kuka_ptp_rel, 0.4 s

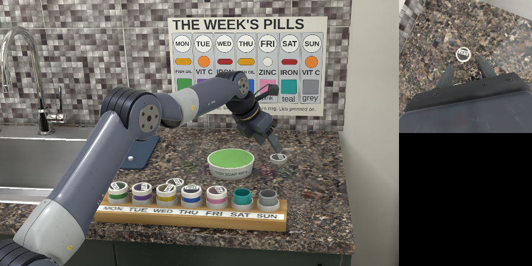R joints 26 60 31 -11 57 -160, 719 -366 921, 40 -37 -84, -69 -73 0, 59. Torso joints 383. Base. Camera -657 -502 1535, 90 21 -39, 21 -98 -4

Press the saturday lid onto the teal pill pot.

PTP_REL {A1 -0.14, A2 2.82, A3 -3.36, A4 -0.11, A5 -0.40, A6 -0.48}
